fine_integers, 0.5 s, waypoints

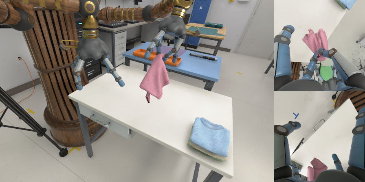R 597 -193 906, 0 0 -100, -10 100 0, 164, tips 0 -93 179, 144 0 159, 0 90 179, -146 0 158. L 806 40 992, -5 -32 -95, 98 -21 2, 0, tips 0 9 180, 115 0 177, 0 -11 182, -116 0 177. Base. Camera 1063 -553 1231, -45 69 -57, 81 58 6
59653,-19330,90616,1566,-31375,-31,16385,0,-9350,17890,14431,11,15917,13,8995,17892,-14577,11,15784,80558,3993,99235,22573,18233,-3507,19,0,869,17971,11531,15,17722,-12,-1110,18173,-11586,2,17721,0,0,0

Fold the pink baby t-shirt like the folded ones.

57609,-20531,90966,1569,-31351,-31,12857,0,-7882,17900,14642,12,15777,13,6718,17896,-14613,12,15756,77868,1172,95676,22873,18564,-3205,0,0,-2036,15906,11585,14,17749,-45,3199,14781,-11580,2,17727,-4,-1,4
